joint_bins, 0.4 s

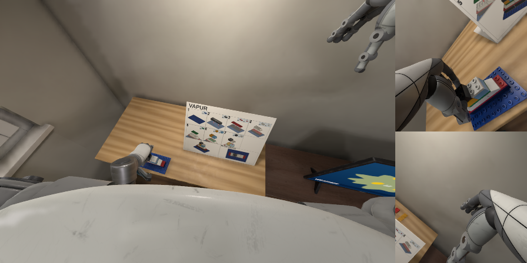R joints 50 80 -6 141 85 -104 65, 509 -321 574, -1 -1 -100, 100 0 -1, 104, tips 9 -10 133, 25 112 135, 7 113 135, -11 113 131. L joints -7 61 -63 134 -25 -71 68, 340 290 87, 5 25 -97, -98 18 0, 15, tips 16 -28 121, 19 -70 122, 7 -49 68, -11 -46 60. Torso joints 803. Base. Head 6 60. Camera 147 5 765, 48 5 -88, 10 -100 0

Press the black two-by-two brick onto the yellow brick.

127 129 130 129 129 128 128 255 128 128 128 128 128 128 128 128 128 128 128 128 127 129 128 134 128 124 126 42 127 142 131 125 116 133 128 128 128 128 128 128 128 128 128 128 128 128
